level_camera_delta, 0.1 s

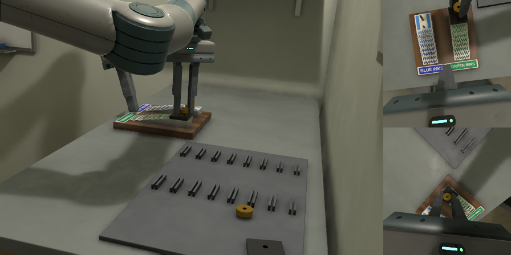R -4 272 1026, 0 100 0, -95 0 -32, 24. L -142 303 1119, 28 96 -7, -26 0 -97, 0. Base. Camera 338, 2 30 95, 100 -6 0

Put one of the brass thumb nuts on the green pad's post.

R500500500500443500515 L500502500500500500500 B500500500
